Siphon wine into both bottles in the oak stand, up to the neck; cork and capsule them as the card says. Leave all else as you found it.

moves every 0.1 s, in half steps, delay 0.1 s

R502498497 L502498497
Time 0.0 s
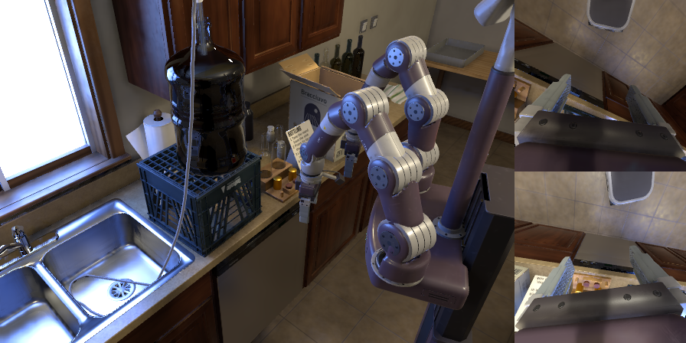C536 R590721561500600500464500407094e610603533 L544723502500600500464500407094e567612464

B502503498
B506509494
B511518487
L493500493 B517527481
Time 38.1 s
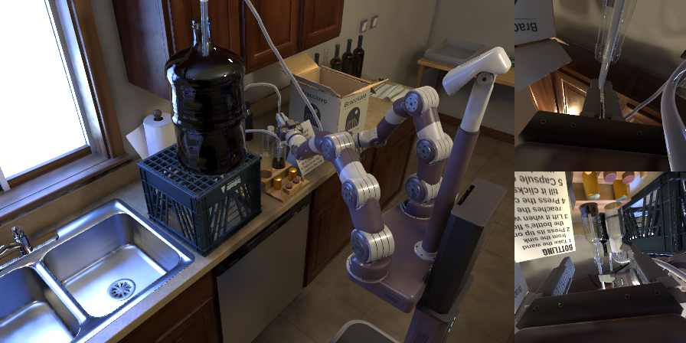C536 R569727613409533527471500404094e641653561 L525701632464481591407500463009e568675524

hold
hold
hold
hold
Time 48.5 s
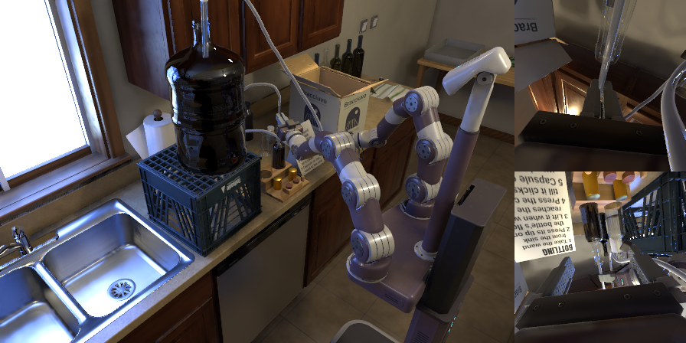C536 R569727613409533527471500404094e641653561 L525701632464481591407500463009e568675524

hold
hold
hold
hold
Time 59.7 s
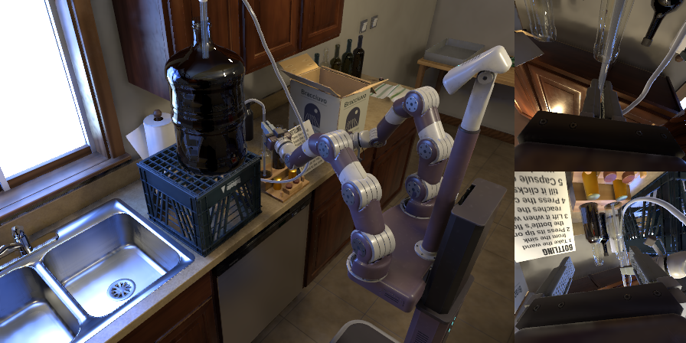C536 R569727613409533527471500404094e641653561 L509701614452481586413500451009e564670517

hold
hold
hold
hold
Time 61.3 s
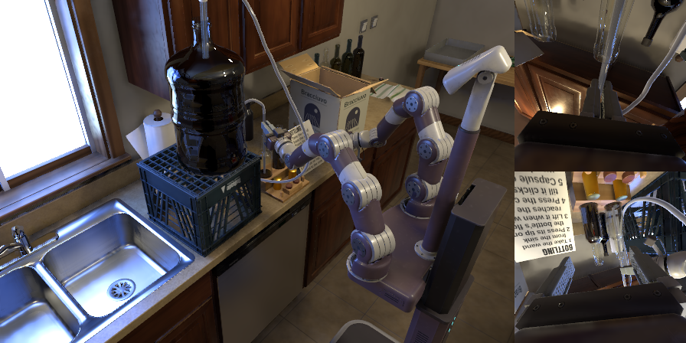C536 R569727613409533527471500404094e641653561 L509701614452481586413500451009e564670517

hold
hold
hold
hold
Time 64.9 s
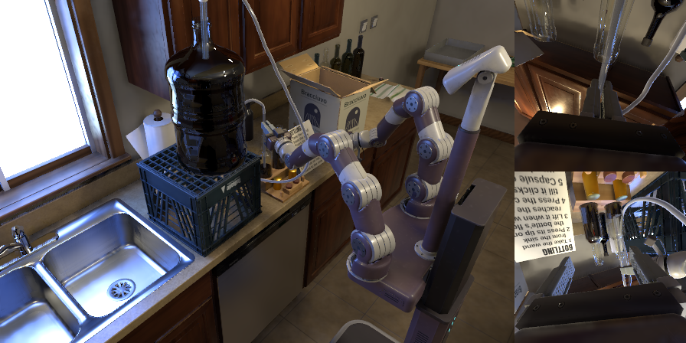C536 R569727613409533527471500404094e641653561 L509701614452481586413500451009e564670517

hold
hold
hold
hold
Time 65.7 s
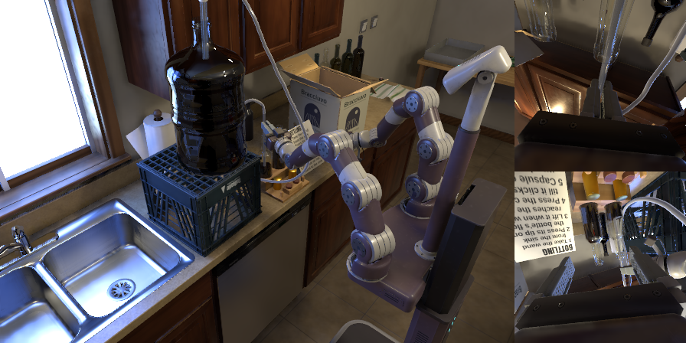C536 R569727613409533527471500404094e641653561 L509701614452481586413500451009e564670517

hold
hold
hold
hold
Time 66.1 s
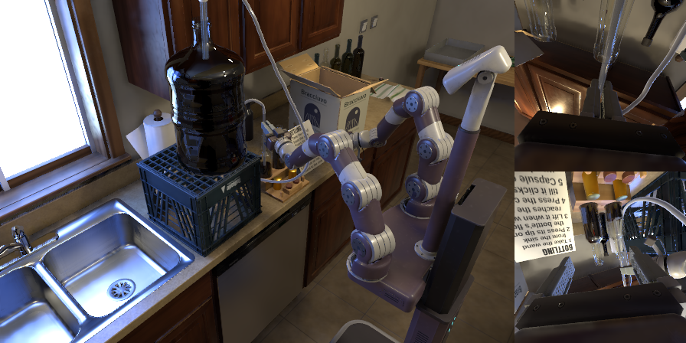C536 R569727613409533527471500404094e641653561 L509701614452481586413500451009e564670517

hold
hold
hold
hold
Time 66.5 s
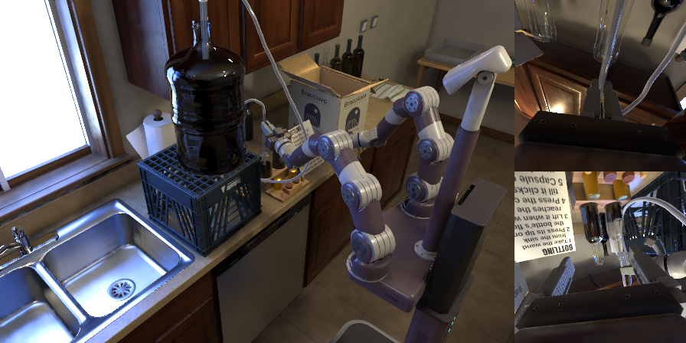C536 R569727613409533527471500404094e641653561 L509701614452481586413500451009e564670517

hold
hold
hold
hold
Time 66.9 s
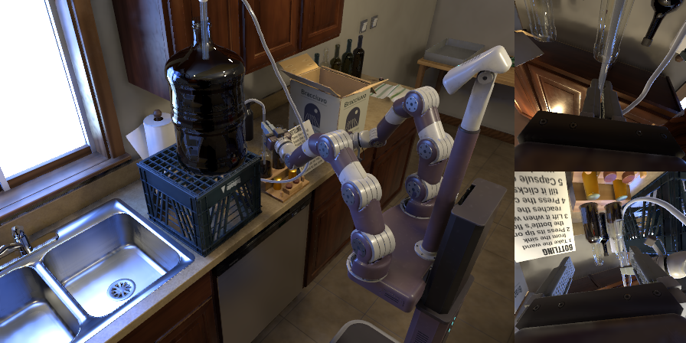C536 R569727613409533527471500404094e641653561 L509701614452481586413500451009e564670517

hold
hold
hold
hold
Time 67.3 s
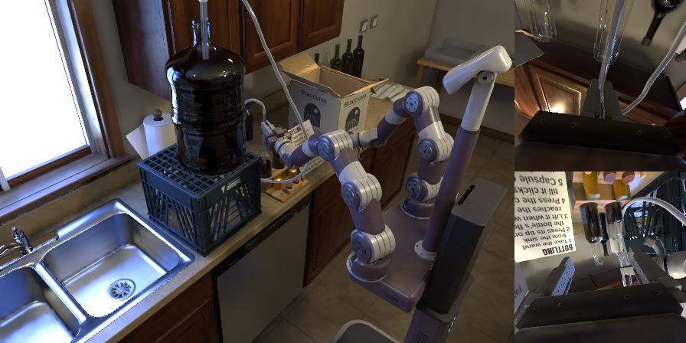C536 R569727613409533527471500404094e641653561 L509701614452481586413500451009e564670517

hold
hold
hold
hold
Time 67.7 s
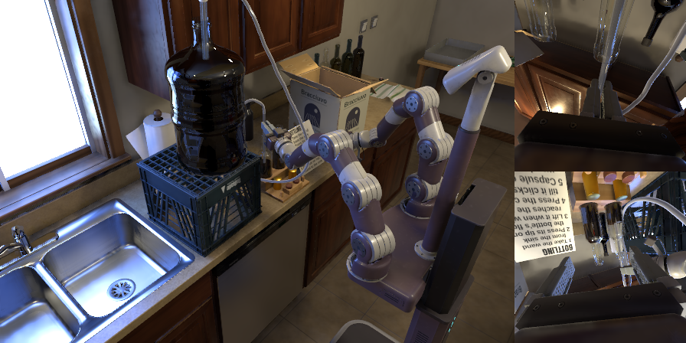C536 R569727613409533527471500404094e641653561 L509701614452481586413500451009e564670517

hold
hold
hold
hold
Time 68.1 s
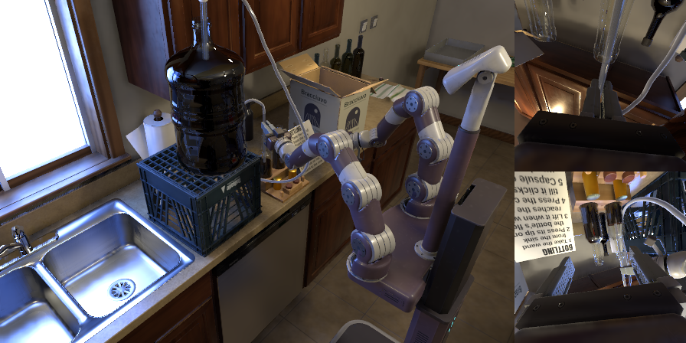C536 R569727613409533527471500404094e641653561 L509701614452481586413500451009e564670517

hold
hold
hold
hold
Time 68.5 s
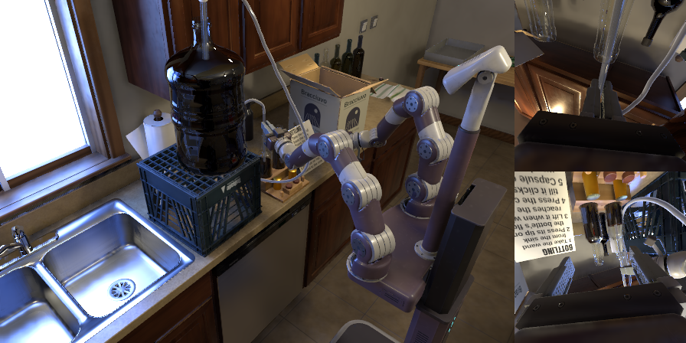C536 R569727613409533527471500404094e641653561 L509701614452481586413500451009e564670517

hold
hold
hold
hold
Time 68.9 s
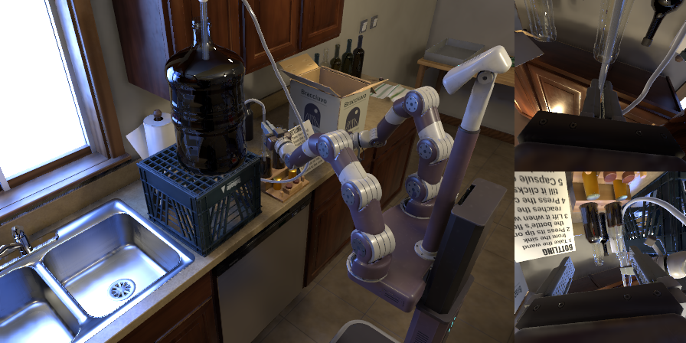C536 R569727613409533527471500404094e641653561 L509701614452481586413500451009e564670517

hold
hold
hold
hold
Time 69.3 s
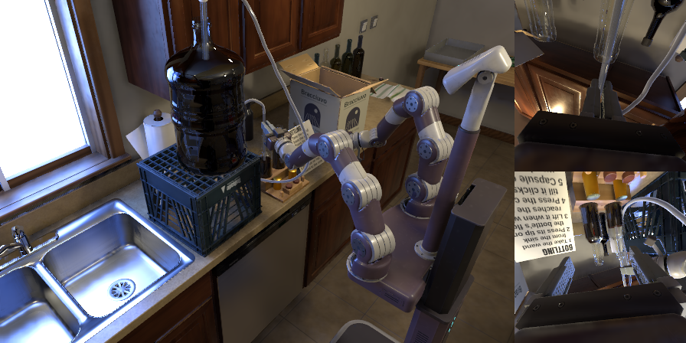C536 R569727613409533527471500404094e641653561 L509701614452481586413500451009e564670517

hold
hold
hold
hold
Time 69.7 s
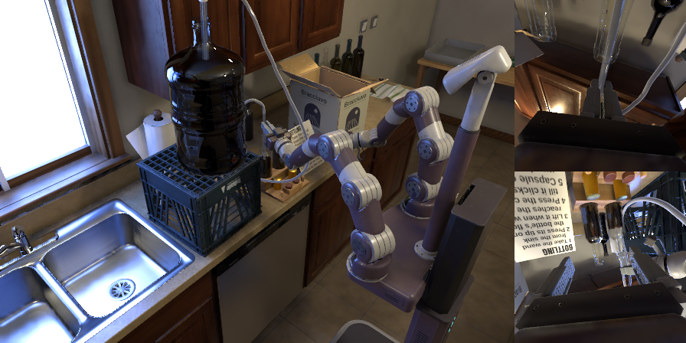C536 R569727613409533527471500404094e641653561 L509701614452481586413500451009e564670517

hold
hold
hold
hold
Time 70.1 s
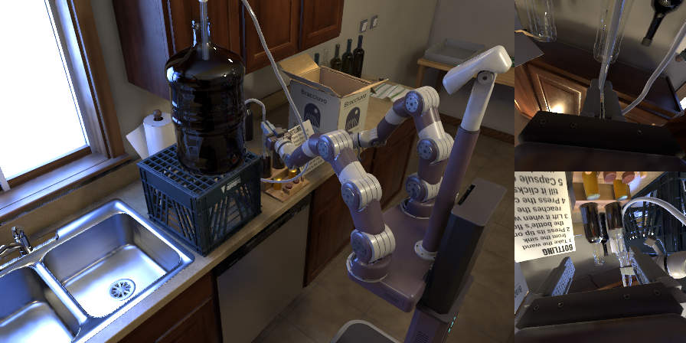C536 R569727613409533527471500404094e641653561 L509701614452481586413500451009e564670517

hold
hold
hold
hold
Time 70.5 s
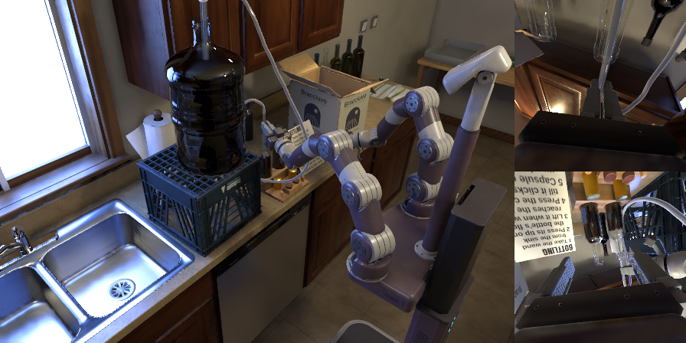C536 R569727613409533527471500404094e641653561 L509701614452481586413500451009e564670517

hold
hold
hold
hold
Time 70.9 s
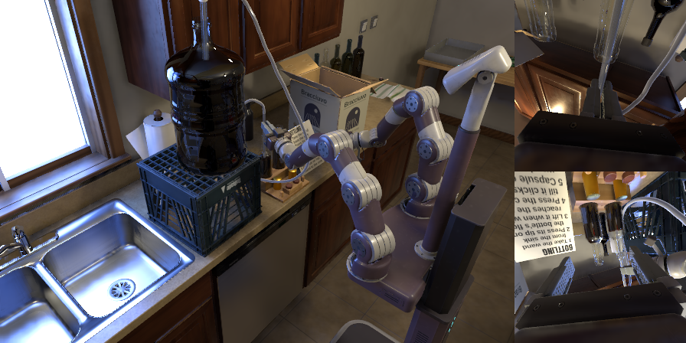C536 R569727613409533527471500404094e641653561 L509701614452481586413500451009e564670517

hold
hold
hold
hold
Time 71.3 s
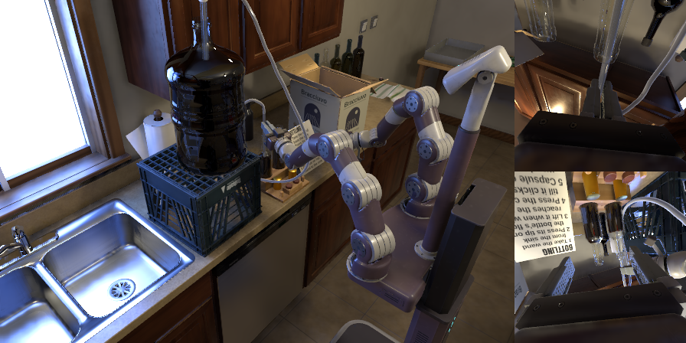C536 R569727613409533527471500404094e641653561 L509701614452481586413500451009e564670517

hold
hold
hold
hold
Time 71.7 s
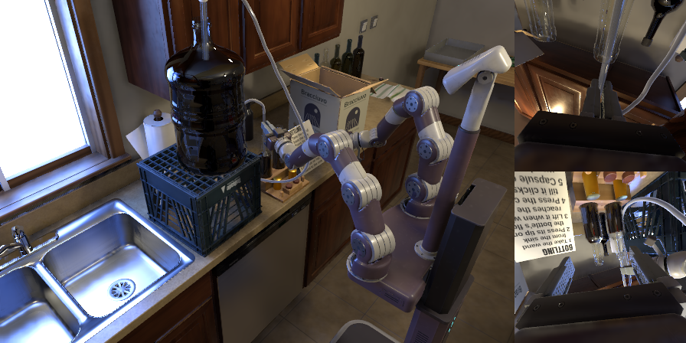C536 R569727613409533527471500404094e641653561 L509701614452481586413500451009e564670517

hold
hold
hold
hold
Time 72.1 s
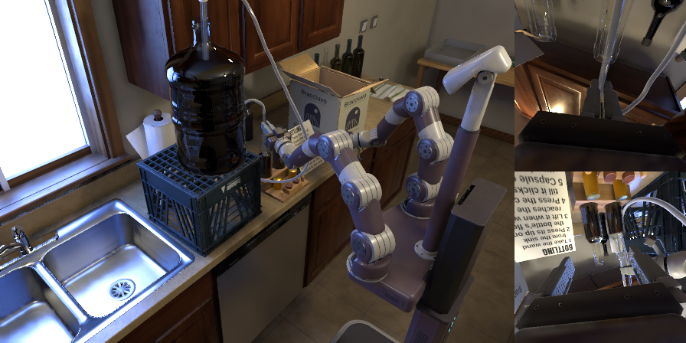C536 R569727613409533527471500404094e641653561 L509701614452481586413500451009e564670517

hold
hold
hold
hold
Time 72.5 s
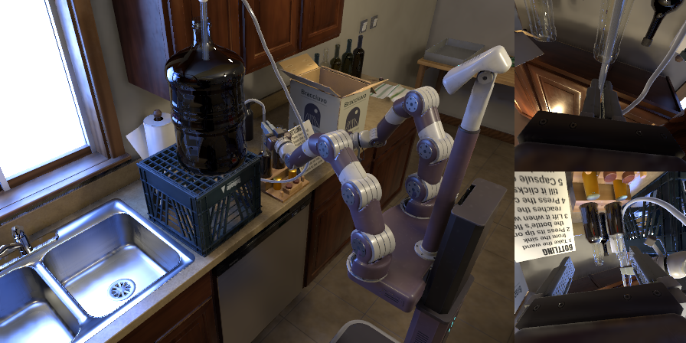C536 R569727613409533527471500404094e641653561 L509701614452481586413500451009e564670517

hold
hold
hold
hold
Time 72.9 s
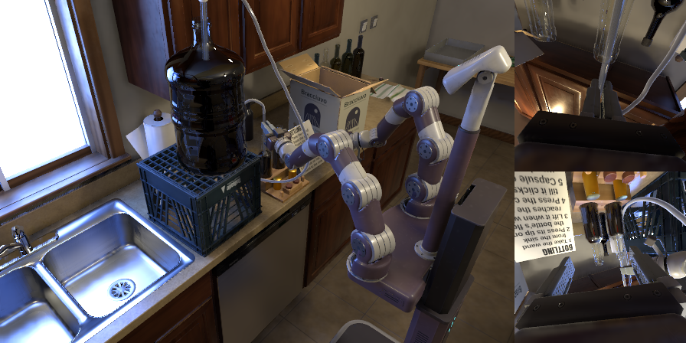C536 R569727613409533527471500404094e641653561 L509701614452481586413500451009e564670517

hold
hold
hold
hold
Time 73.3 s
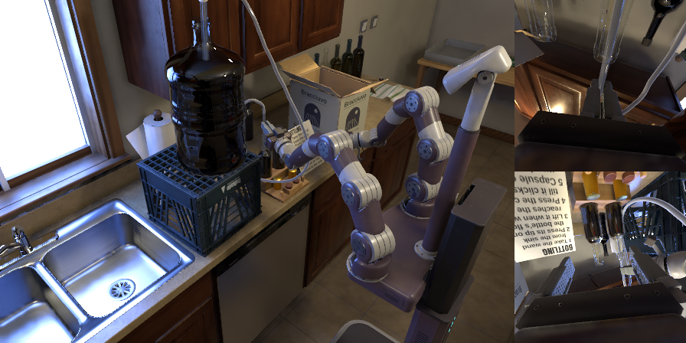C536 R569727613409533527471500404094e641653561 L509701614452481586413500451009e564670517

hold
hold
hold
hold
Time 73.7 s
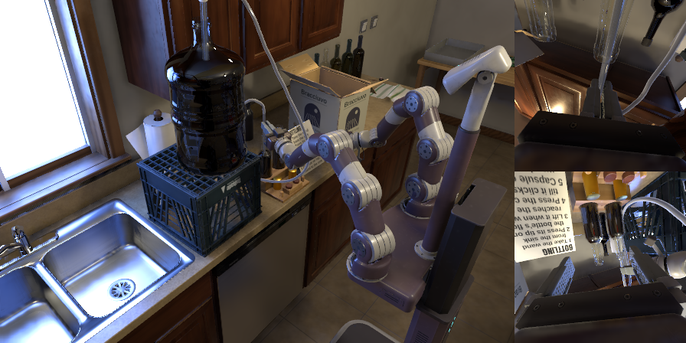C536 R569727613409533527471500404094e641653561 L509701614452481586413500451009e564670517

hold
L500508497
L500496497
L499482498
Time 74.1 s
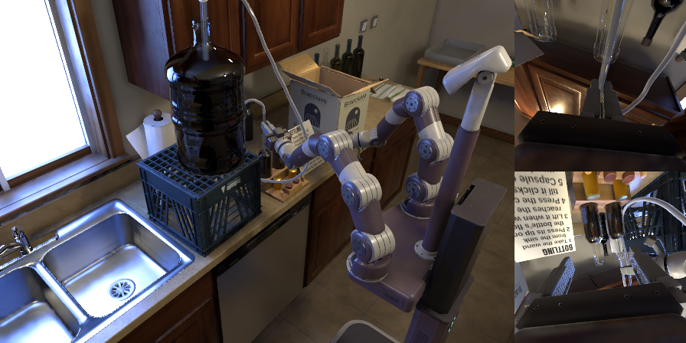C536 R569727613409533527471500404094e641653561 L509701614452482586413500451009e564669516

L500482497
L501490494
hold
L500496497
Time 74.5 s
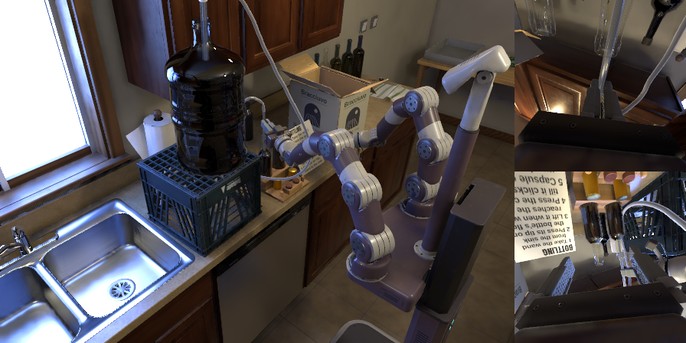C536 R569727613409533527471500404094e641653561 L509699613452483586413500451009e564668515

hold
hold
hold
hold
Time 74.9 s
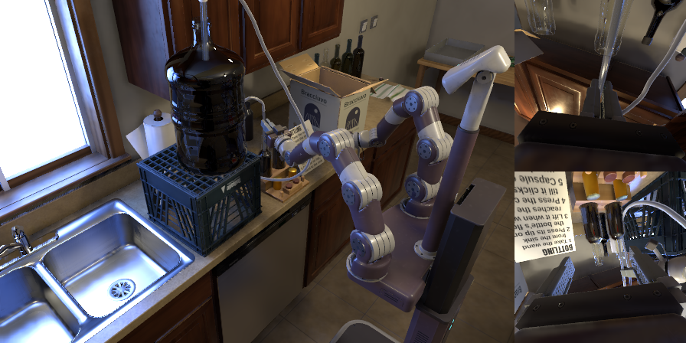C536 R569727613409533527471500404094e641653561 L509699614452483586413500451009e564668515

hold
L500512497
L500524497
L500518497
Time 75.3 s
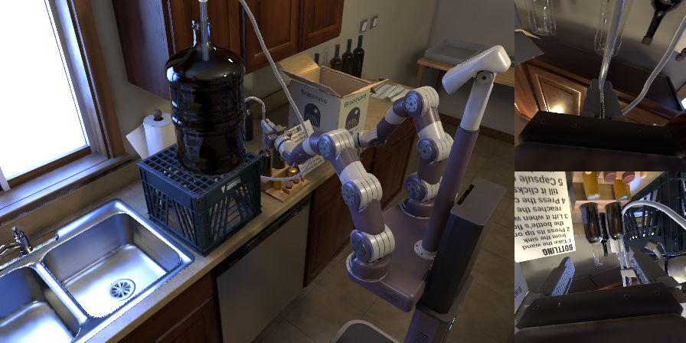C536 R569727613409533527471500404094e641653561 L509701614452483586413500451009e564669516

L500508497
L499496498
L499482498
L500482497
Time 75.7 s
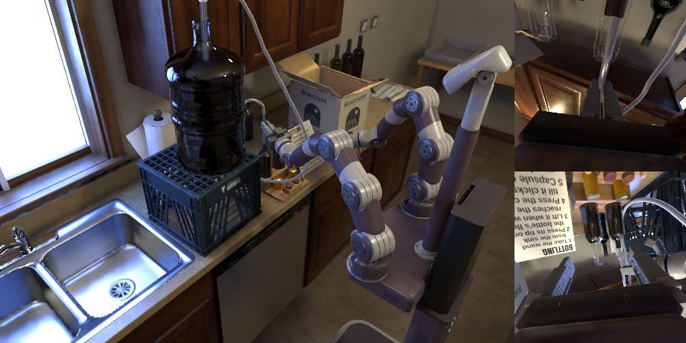C536 R569727613410533527471500404094e641653561 L509700614452483586413500451009e564668515

L502490496
hold
hold
hold
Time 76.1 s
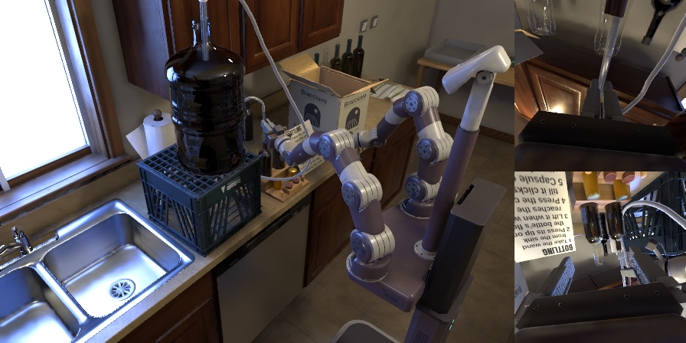C536 R569727613409533527471500404094e641653561 L509699614452483586413500451009e564668515

hold
hold
L500468497
L500438497
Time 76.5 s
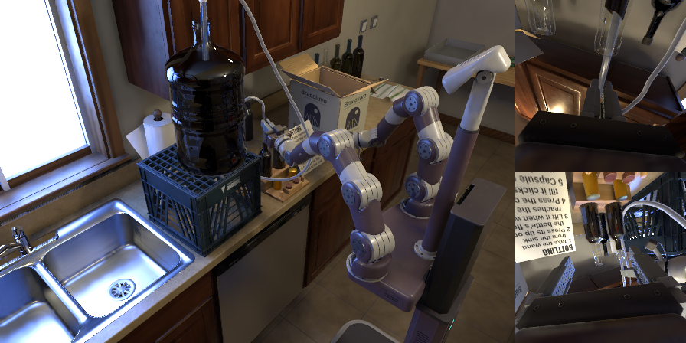C536 R569727613409533527471500404094e641653561 L509698614452483586413500451009e565667514

L502412496
L502394496
L500388497
L500388497
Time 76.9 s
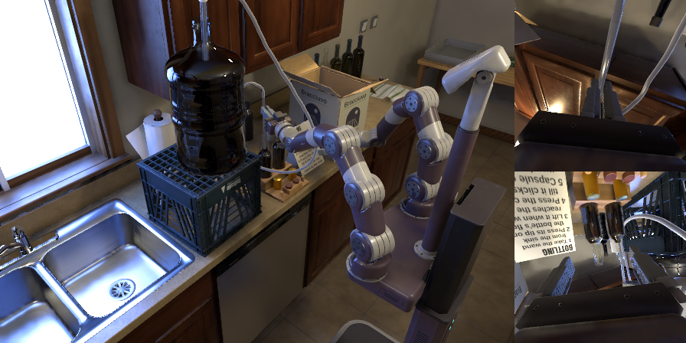C536 R569727613409533527471500404094e641653561 L509678614452483586413500451009e569660507

L500388497
L502388499
L503386498
L502388496
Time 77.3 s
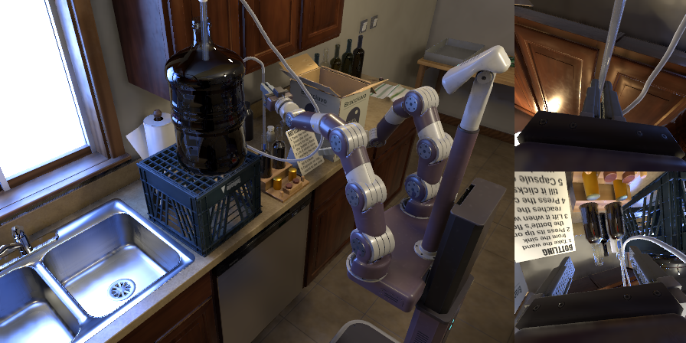C536 R569727613410533527471500404094e641653561 L509654614452483586413500451009e571656503

L502390496
L505394494
L519410482503502500500
L534430465503504500500
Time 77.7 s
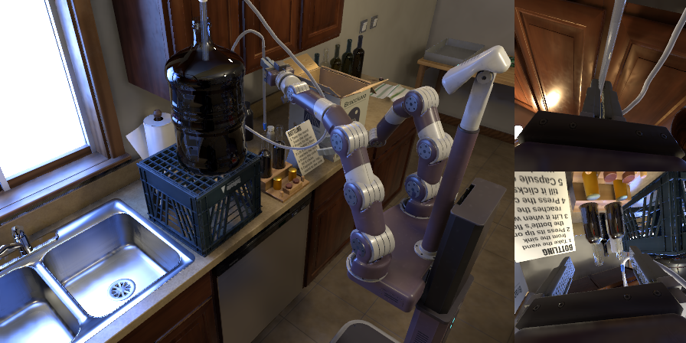C536 R569727613410533527471500404094e641653561 L510629612452483586413500451009e571655503

L556458445501504502500
L573480430498506501500
L580490423500508500500
L581496424500508500500
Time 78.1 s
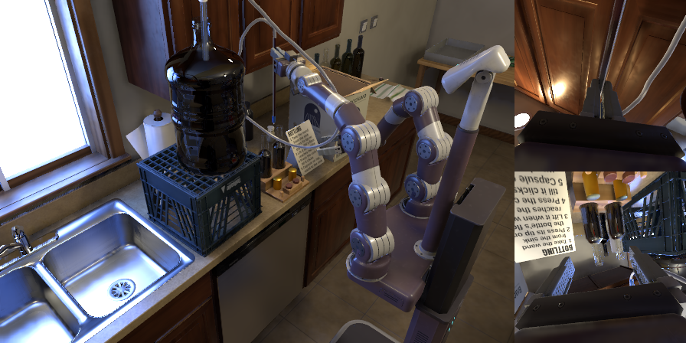C536 R569727613409533527471500404094e641653561 L523623600455483588411500454009e581648487

L578496424498508501500
L571498424497508500500
L555498423
L534496421500500500500
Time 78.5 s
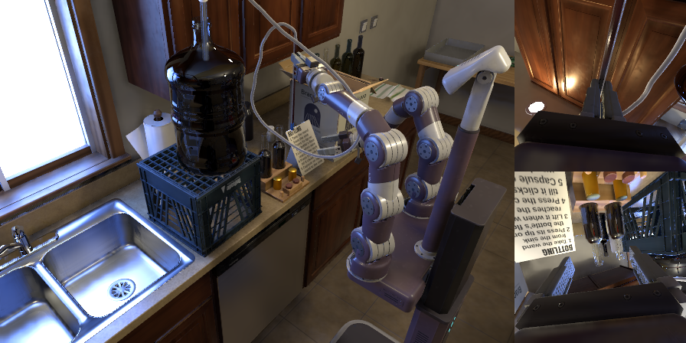C536 R569727613409533527471500404094e641653561 L538622583460483590409500459009e591645467

L507498418500492500500
R498502497500500500486 L483498416498486501500
R485518489500508500500 L458498414498480501500
R469538478500516497464 L436500411499474498500
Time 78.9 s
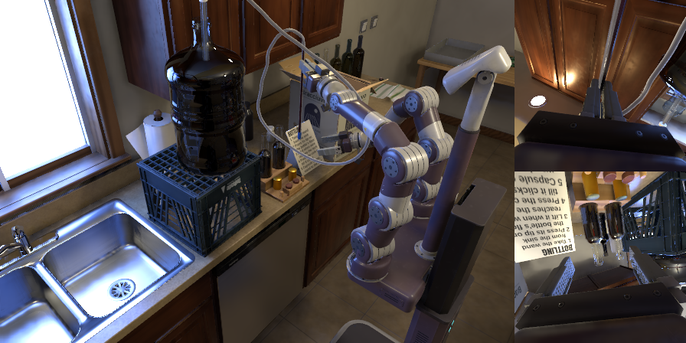C536 R568728612410533528470500404094e640654561 L539622565454482587412499453009e598647454

R455556466500522497500 L422500409500470497500
R446570460499528498460 L416500405500466500500
R448576466500526497460 L414500404500466500500
R458576476502520499463e411548507 L415500403500464500500
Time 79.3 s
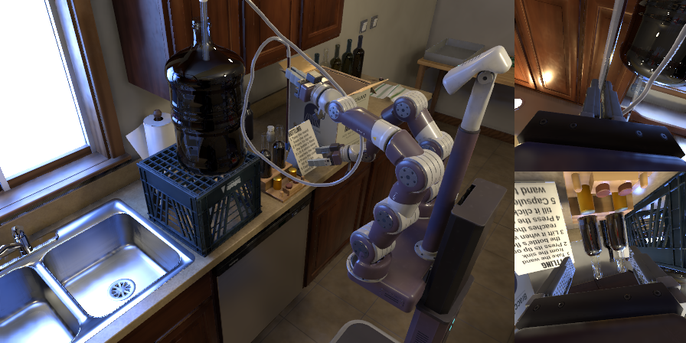C536 R556743605417534545452500412054e626661561 L522622543434483573426500433009e606648452

R465570493500514500500e420554516 L417500402500464500500
R470566507e436556521 L418500404500464500500
R477554509e455550523 L432500416500470500500
R486540508e468538518 L448498432500476500500
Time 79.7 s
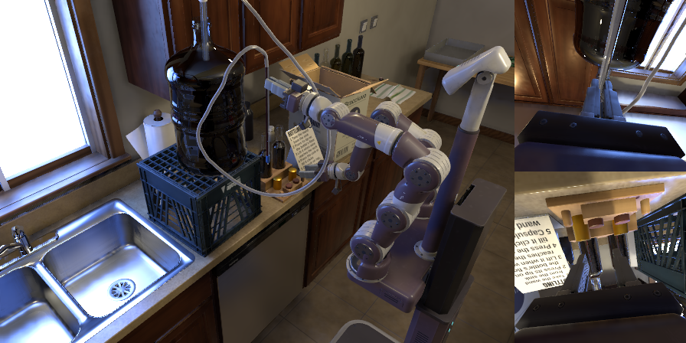C536 R549757605420534550447500415042e612673565 L508622527419483557442500418009e610649456

R494522505e483522510 L468498456502486499500
Re491506504 L489498481e499498506
Le500502503
hold
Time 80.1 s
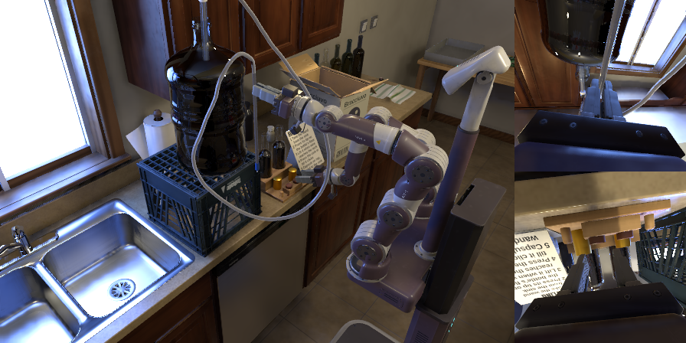C536 R547761606420534550447500415042e609675567 L502622519415483549450501414009e610649458

hold
hold
hold
R503498500
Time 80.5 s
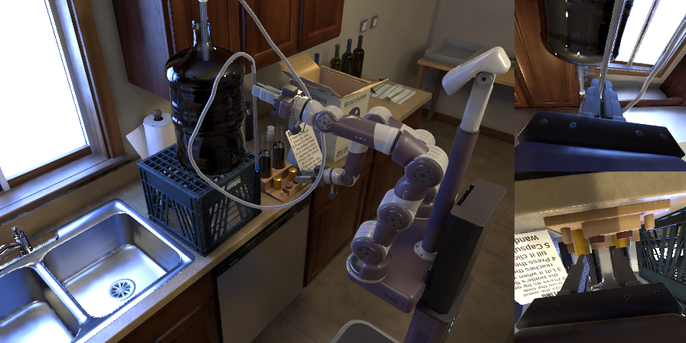C536 R547761606420534550447500415042e609675567 L502622519415483549450500414009e610649458

hold
hold
hold
hold
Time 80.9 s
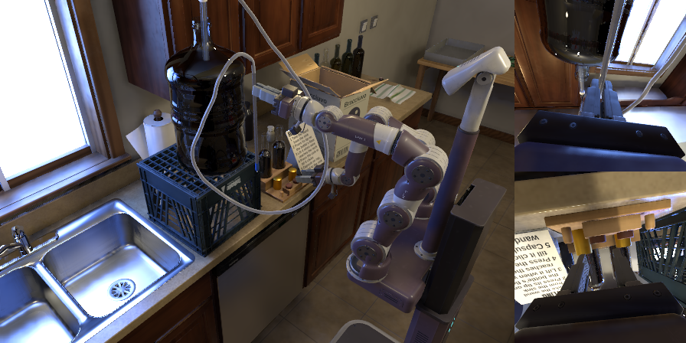C536 R548761606420534550447500415042e609675567 L502622519415483549450500414009e610649458

hold
hold
hold
hold
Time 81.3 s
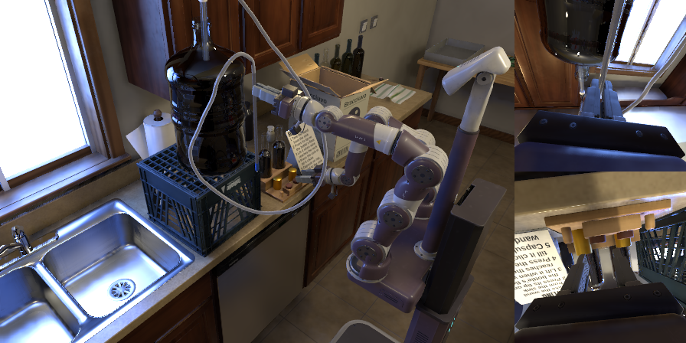C536 R548761606420534550447500415042e609675567 L502622519415483549450500414009e610649458

hold
hold
hold
hold
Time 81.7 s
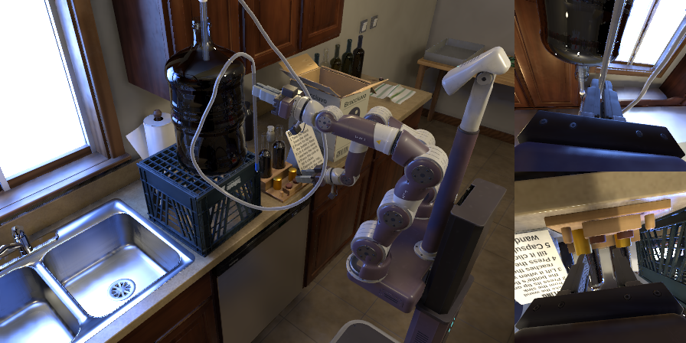C536 R548761606420534550447500415042e609675567 L502622519415483549450500414009e610649458

hold
hold
hold
hold
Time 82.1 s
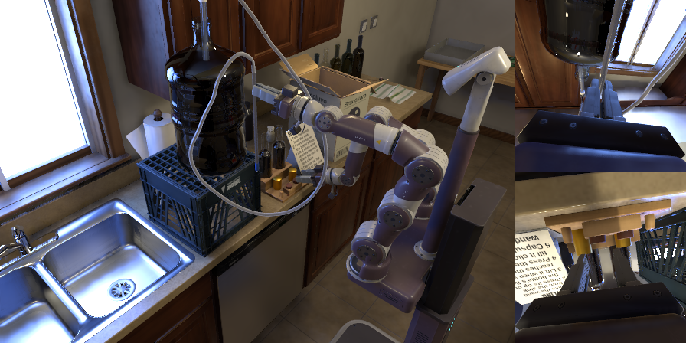C536 R548761606420534550447500415042e609675567 L502622519415483549450500414009e610649458

hold
hold
hold
hold
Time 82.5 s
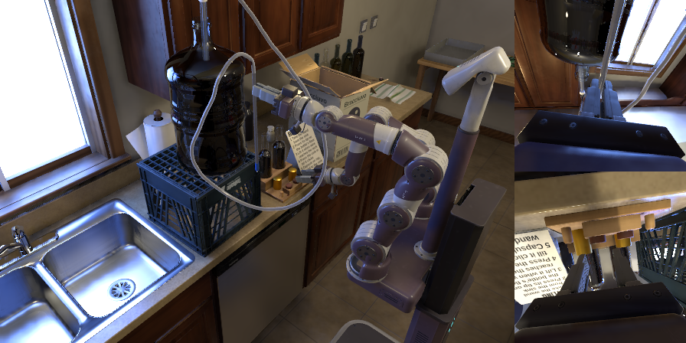C536 R548761606420534550447500415042e609675567 L502622519415483549450500414009e610649458

hold
hold
hold
hold
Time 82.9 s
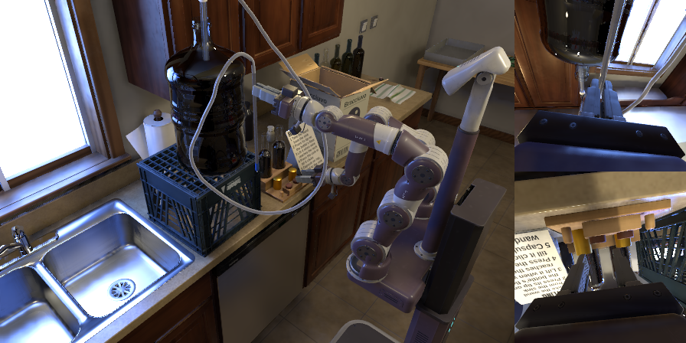C536 R548761606420534550447500415042e609675567 L502622519415483549450500414009e610649458

hold
hold
hold
hold
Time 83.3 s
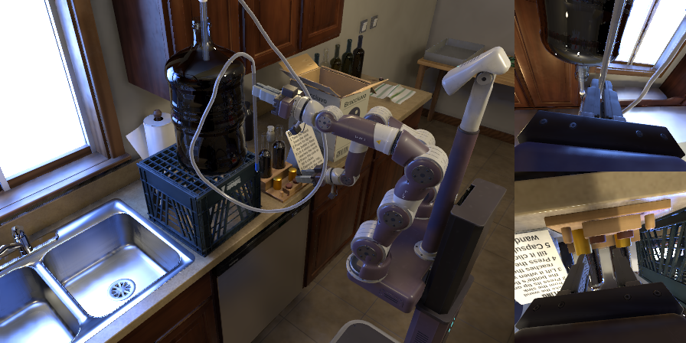C536 R548761606420534550447500415042e609675567 L502622519415483549450500414009e610649458

hold
hold
hold
hold
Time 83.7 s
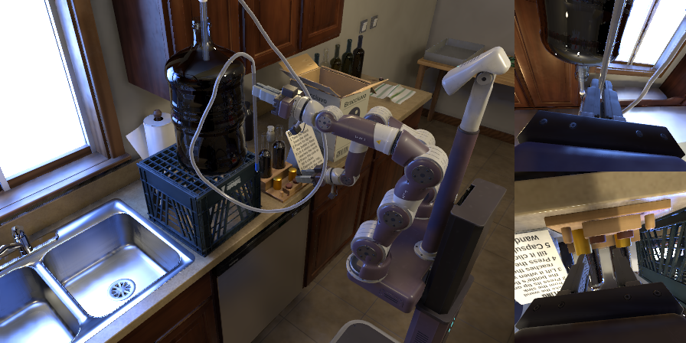C536 R548761606420534550447500415042e609675567 L502622519415483549450500414009e610649458

hold
hold
R489510508
R476520515502502499500
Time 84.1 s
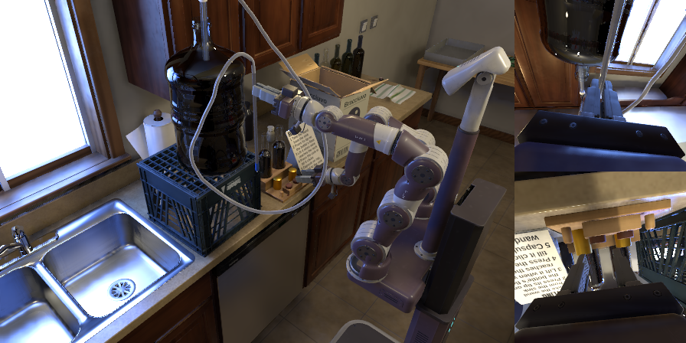C536 R547762607420534550447500415042e608676568 L502622519415483549450500414009e610649458

R476520515
R484518509 L502498499
R494510505
hold
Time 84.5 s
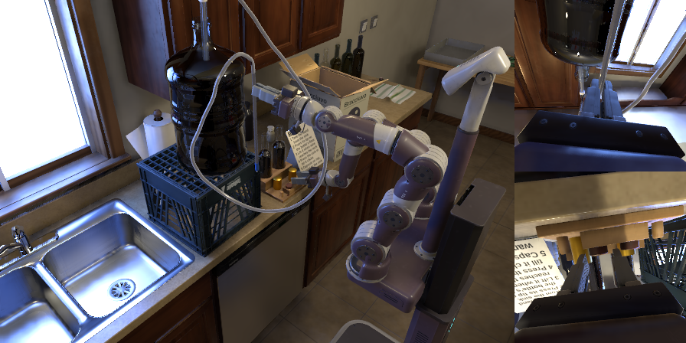C536 R542766609421534551446501416042e605680569 L502622519415483549450500414009e610649458

hold
R502498499500500500460
R502498499500500500460
R502498499500500500460
